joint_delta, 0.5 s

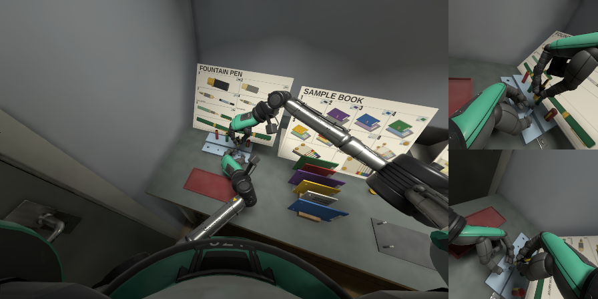R joints 52 34 -57 89 80 -67 -42, 487 -50 112, 0 0 -100, 15 99 0, 2, tips 15 39 124, 23 54 125, 6 57 126, -10 43 56, -22 41 51. L joints 5 -2 -50 89 -63 -67 148, 467 -51 49, 77 -39 -51, -46 -89 0, 20, tips 15 -30 124, 24 -64 126, 6 -65 125, -10 -40 66, -21 -39 60. Torso joints 323. Base. Head 1 50. Camera 99 1 571, 60 1 -80, 2 -100 0

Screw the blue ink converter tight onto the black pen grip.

R491509502494514497474498t501508497i499496498m500494497r500500500l500500500 L552510466466540479529501t500501500i500500500m500500500r500500500l500500500 T501 B500500500 E500500
